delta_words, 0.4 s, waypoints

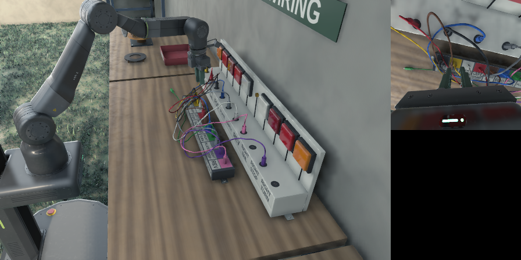R 24 586 1197, 7 100 4, 51 0 -86, 21. Base. Camera 1520, 0 58 82, 100 0 0

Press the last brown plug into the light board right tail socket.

R right 8 down 57 away 19 tipnear 2 cw 8 tipleft 4 open 1
